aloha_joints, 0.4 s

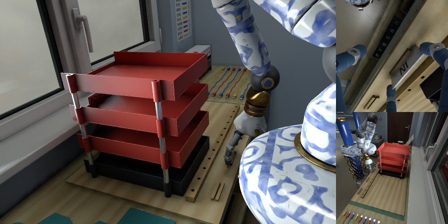R joints 22 53 -31 140 118 36 -160, 274 -216 38, 21 0 -98, 98 1 21, 97, tips 0 -54 146, 51 27 147, -51 27 147. Torso joints 584. Base. Camera 156 485 519, 41 -81 -42, -91 -42 -8
[0.386, 0.919, -0.538, 2.444, 2.055, 0.633, -2.801, 0.68, 0.000, -0.054, 0.146, 0.051, 0.027, 0.147, -0.051, 0.027, 0.147, 0.584, 0.000, 0.000, 0.000]

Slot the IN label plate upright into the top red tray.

[0.384, 0.896, -0.542, 2.451, 2.034, 0.621, -2.787, 0.57, 0.000, -0.053, 0.146, 0.044, 0.025, 0.147, -0.044, 0.025, 0.147, 0.584, 0.000, 0.000, 0.000]
